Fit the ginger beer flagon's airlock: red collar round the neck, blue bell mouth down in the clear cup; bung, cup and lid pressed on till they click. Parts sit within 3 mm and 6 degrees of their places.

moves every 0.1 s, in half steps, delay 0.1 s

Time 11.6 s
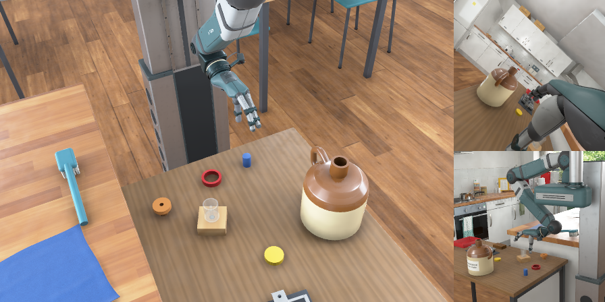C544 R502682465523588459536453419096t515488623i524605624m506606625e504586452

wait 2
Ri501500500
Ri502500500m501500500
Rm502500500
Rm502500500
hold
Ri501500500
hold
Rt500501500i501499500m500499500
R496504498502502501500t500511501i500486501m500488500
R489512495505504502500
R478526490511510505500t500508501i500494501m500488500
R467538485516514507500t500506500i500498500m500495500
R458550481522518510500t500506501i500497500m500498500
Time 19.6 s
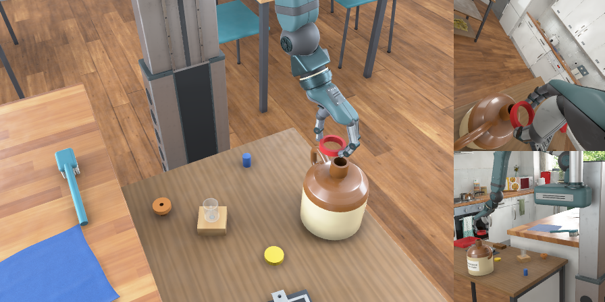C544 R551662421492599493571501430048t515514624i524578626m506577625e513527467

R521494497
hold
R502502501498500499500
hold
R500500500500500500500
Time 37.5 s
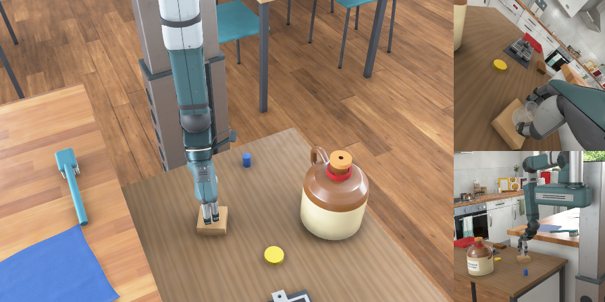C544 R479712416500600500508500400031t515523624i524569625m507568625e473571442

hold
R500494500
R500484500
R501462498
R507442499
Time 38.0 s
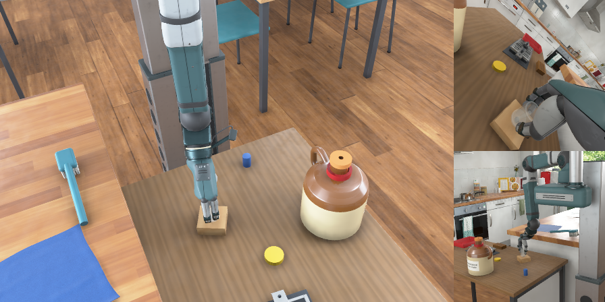C544 R479708416500600500508500400031t515522624i524568625m507568625e473568441

R530426501500494500500
R557422504500486500500
R576422506500480500500
R583426505500478500500
R588428505500478500500
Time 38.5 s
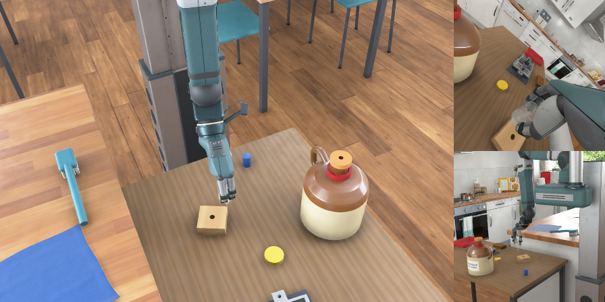C544 R493689417500600500520500402031t515522624i524568625m507568625e483548445

R590430506501480498500
R592432507501480498500
R592434507500478500500
R592436507500478500500
R593436508500480500500
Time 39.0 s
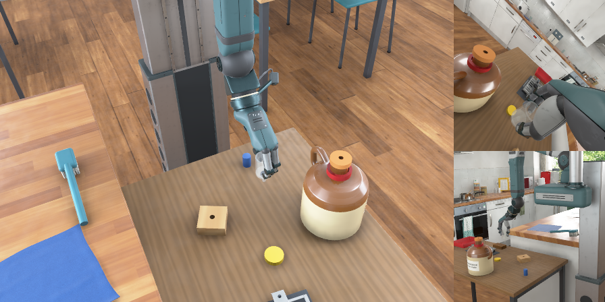C544 R515671418500600500538500408031t515522624i524568625m507568625e496531455

R596438507501480498500
R598440507500480500500
R598444507500480500500
R598448507500482500500
R593460508501484498500
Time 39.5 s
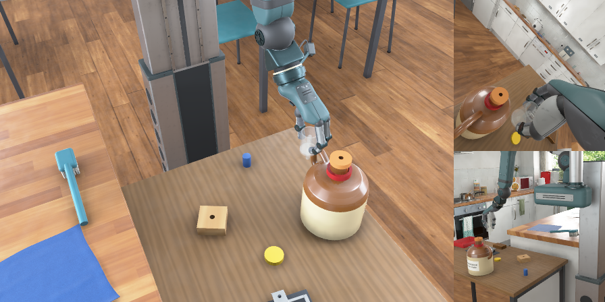C544 R540656420500600500554500416031t515522624i524568625m507568625e505520466

R583472507500486500500
R561494506500490500500
R538510504500494500500
R517512501
R506506501
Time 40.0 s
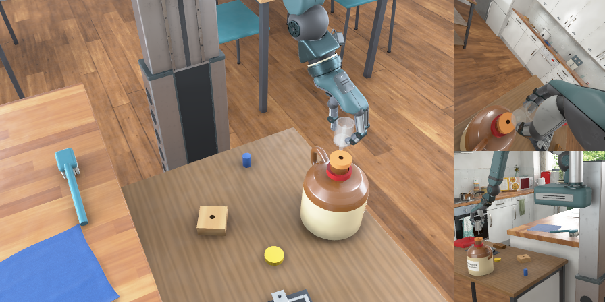C544 R553655420500600500561500421031t515522624i524568625m507568625e511521470

hold
R501502503500500500500
hold
hold
hold
R498512499
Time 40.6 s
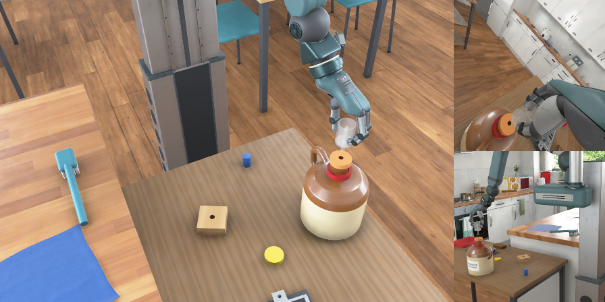C544 R553655421500600500561500421031t515522624i524568625m507568625e511522469

R499524497
R499526497
R499520497
R500520500
R500524500
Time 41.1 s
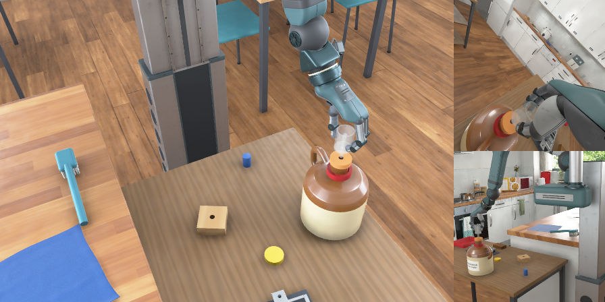C544 R553660420500600500561500421031t515522624i524568625m507568625e512526467

R500526500
R500522500
R500518500
R500512500
hold
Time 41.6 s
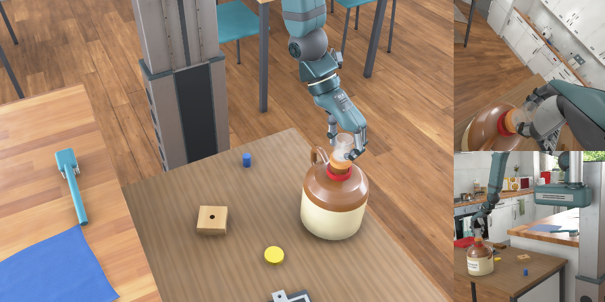C544 R553666420500600500561500421031t515522624i524568625m507568625e514531465

Ri499493499m499493498
hold
hold
R500502500t501508499i499496499m500496499
R500504500t500499500i500500499m501500500
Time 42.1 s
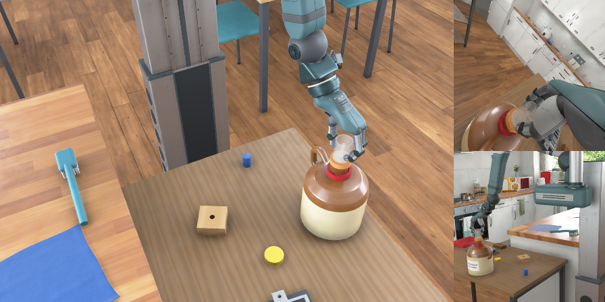C544 R553666420500600500561500421030t515523624i525569626m506568625e514531465

R498500499t500498500i500502500m501502500
R497496501t500496500i500504500m500504500
R499482502i500504500m500504500
R500470500
R500460500t500500499i500502500m500503500
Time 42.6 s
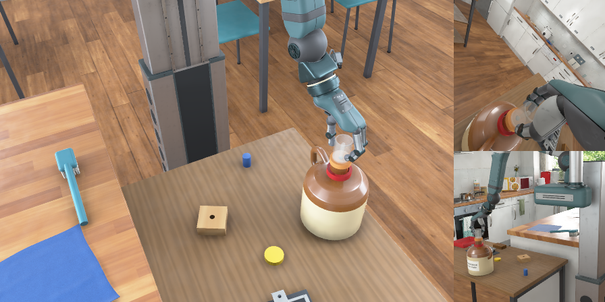C544 R553664420500600500561500421039t515518624i524573625m507572625e513528466

R499460502t500501500
R501470503
R501482503i499501500
R499492502
hold
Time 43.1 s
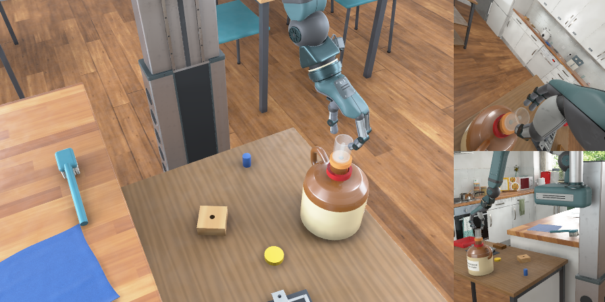C544 R553657421500600500561500421040t515519624i524574625m507574625e511523469

hold
hold
Rt500512500i500488500m500488500
hold
Rt500512500i500488500m500489500
Rt501512497i499495498m500494497
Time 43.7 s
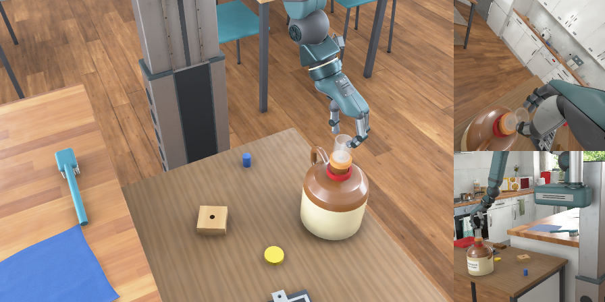C544 R553656421500600500561500421021t515528625i524565625m507564626e511523469

Rt500502500i500497500m500498500
Rt501511496i499493498m499493497
Rt502523490i498486496m499487495
Rt500504499i500499499m500498499
R500504500t501510497i500497499m500496499
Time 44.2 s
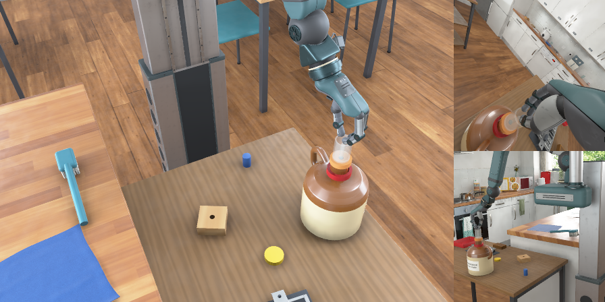C544 R553656421500600500561500421000t516545620i522554623m506553622e511523469

R500510500t499487505i501506502m501508504
R500518500m500506503
R500526500
R499532502m500505502
R498540504t500493502i501505502m500506503
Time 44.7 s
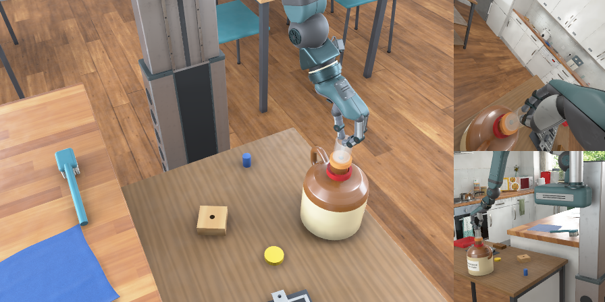C544 R554658420501600499561499421003t515538623i523556624m506556623e512525468

R497542503t500493502i502508503m501509504
R497542503t500492502i503511504m501511506
Ri503513505m501513507
Rt500491502i503515505m501515508
Rt499490502i504516505m501517508
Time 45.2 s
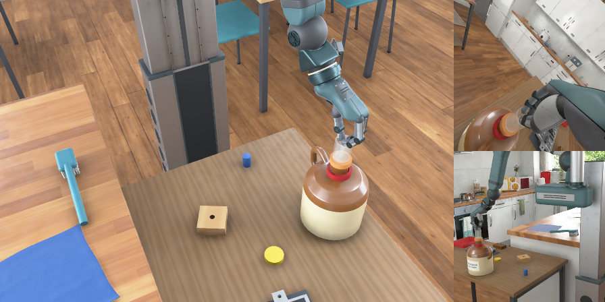C544 R554659420502600498561497421001t515537624i522552623m506553621e512526467

R496522505t500477501i504531503m500531507
R496488505t500468500i504536503m500539506
R499464502t500463499i504541500m499543504
R503454499t500466500i502537498m499536500
R496460505t499498500i499500499m500497499
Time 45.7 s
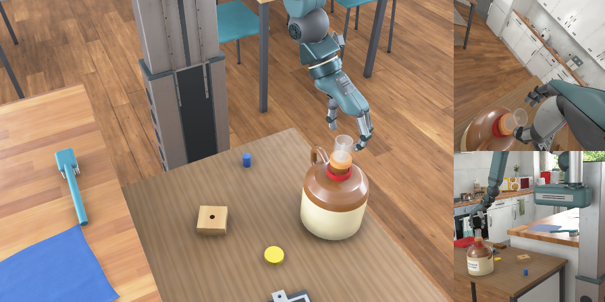C544 R553653421500600500561500421074t516505623i526593624m506595626e510520470

R485474513t499510501i498486501m501483499
R470494526t500513501i498482502m501480500
R455510541500502500500
R439524556500504500500
R428536566500504500500i500498500
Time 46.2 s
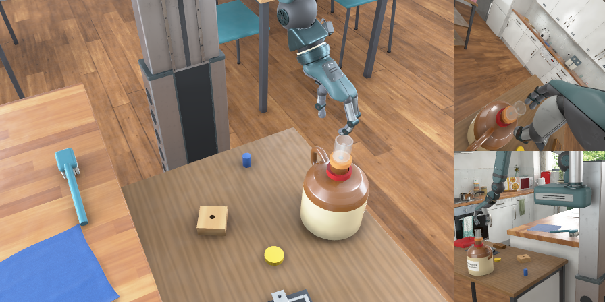C544 R544652429500600500560500420047t515516624i524578626m507578625e508516472

R424546569500504500500
R425552567500506500500
R427558563502506501500
R427562563502506501500
R430564562500506500500
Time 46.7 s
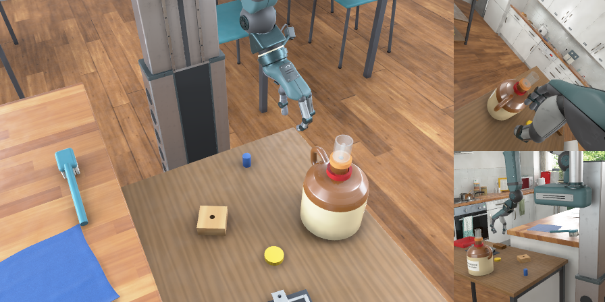C544 R525666447500600500556500417046t516516624i524577626m507577625e508525465

R433568560500506500500
R437574557500506500500
R438580553500508500500
R442584550502508501500
R449588545502508501500
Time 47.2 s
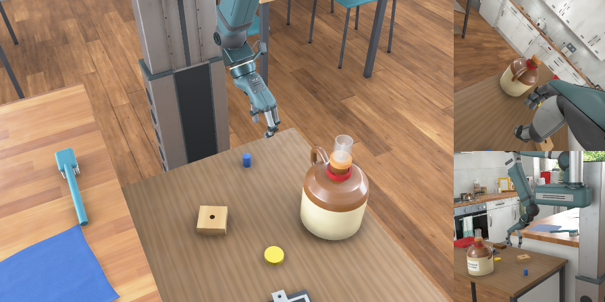C544 R509685461500600500550500414046t516516624i524577626m507577625e509551454

R458592538500506500500
R466594531500504500500
R476582520500504500500
R486564511
R494544504
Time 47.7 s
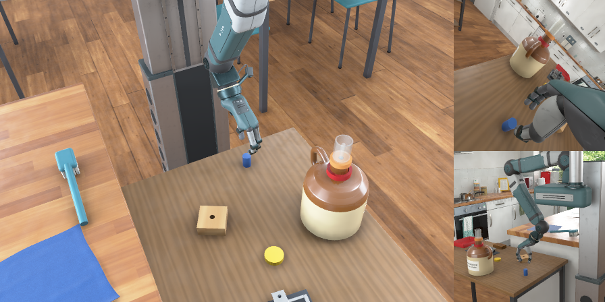C544 R502707468500600500546500411046t516516624i524577626m507577625e506578452

R497526501
R500512500
R500504500500500500500
hold
hold
R501520498t500511500i500488500m500488500
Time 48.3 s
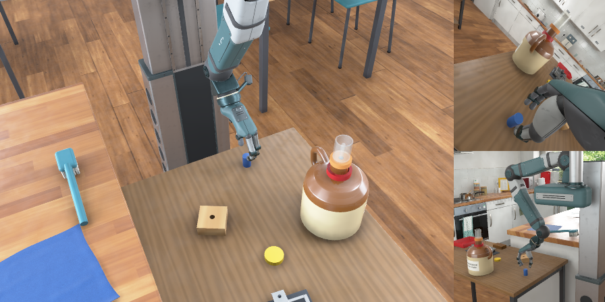C544 R501710469500600500546500411046t516516624i524577626m507577625e506582452

R499538497i500487500
R498536499t500511501i500487500m500487500
R500522500t500510500
R499512502t499503500i500495500m500494500
R500504500t500500499i500498499m500499499
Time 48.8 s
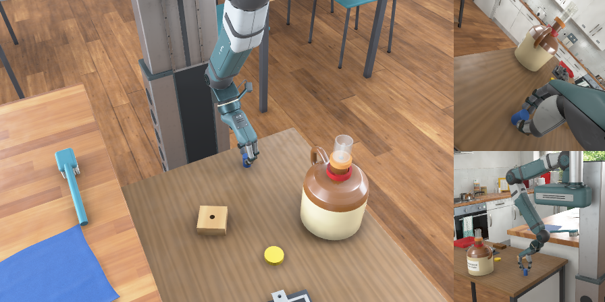C544 R501717469500600500546500411019t515529625i524563626m507563626e505588453

Rt500503499i499496499m500498499
Rt501508497i499496498m500497498
Rt501511497i499495498
Rm499496499
Rt501509498i499494499
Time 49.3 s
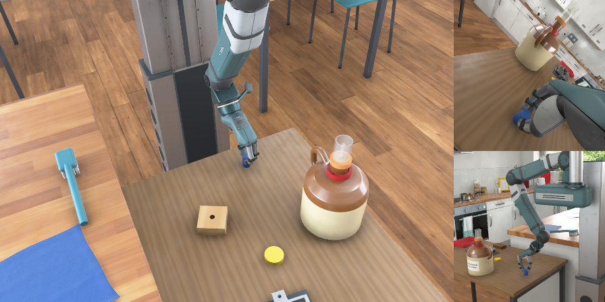C544 R501717469500600500546500411017t515530624i524561625m507562625e505588453

R500492500
R501482498
R505460494m500496498
R511440490500498500500
R525420479500496500500
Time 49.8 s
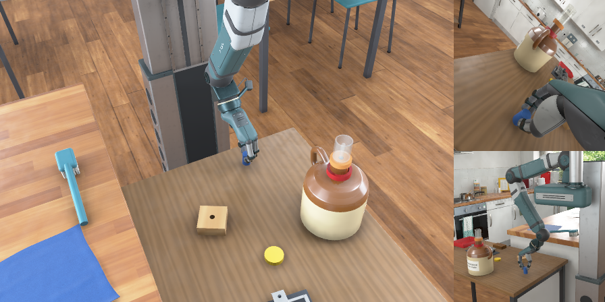C544 R502712468500600500547500411016t515530624i524561626m506561625e506580452

R537408468500494500500
R545402459500492500500
R549406454500492500500
R553408452500492500500
R556412451500494500500
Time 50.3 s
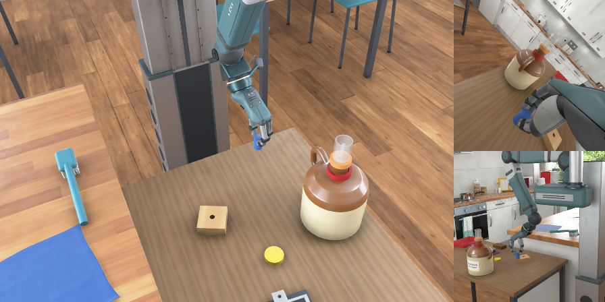C544 R512688458500600500552500414016t515530624i524561626m506561625e510549455

R559414448500494500500
R562418447500494500500
R563420445500494500500
R564422441500494500500
R567424440500494500500
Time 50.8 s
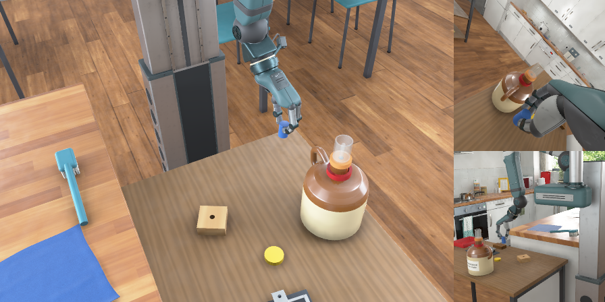C544 R528666444500600500557500418016t515530624i524561626m506561625e508523466

R567426440
R570430439500496500500
R570434438500496500500
R567446440498496499500
R560462446
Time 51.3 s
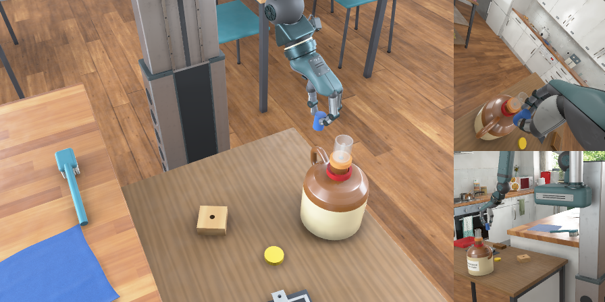C544 R545648428500600500560500420016t515530624i524561626m506561625e506513474

R544488461500498500500
R527508475500498500500
R511512490
R503506497
R500502500
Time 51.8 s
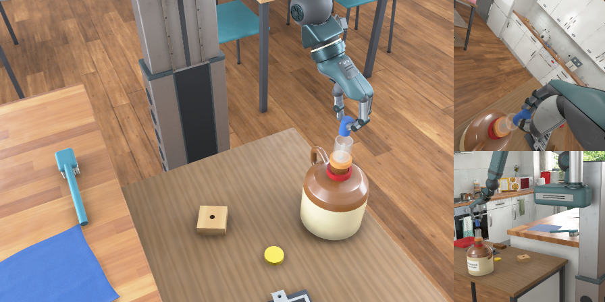C544 R554646421500600500561500421016t515530624i524561626m506561625e508515473

hold
hold
hold
hold
R496514498503510493500i499494498m500497499
